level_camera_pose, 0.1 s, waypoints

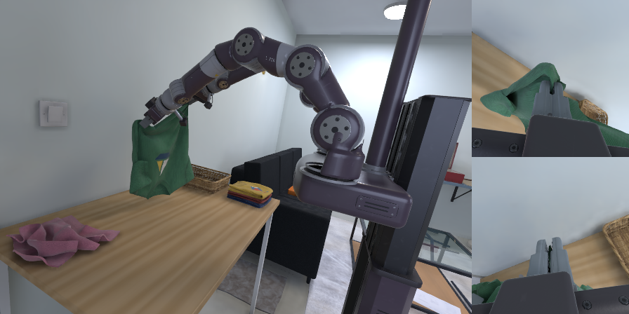R -244 -4 1081, -77 54 34, 51 22 83, 7. L -336 93 874, -67 58 47, 18 -48 86, 4. Base. Camera 463, 3 19 98, 99 -14 0
R439499520423554534551522583007 L416523469433558547518452586004 B500500500

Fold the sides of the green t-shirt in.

R432499524420548535550523584005 L410529474431554548535466587004
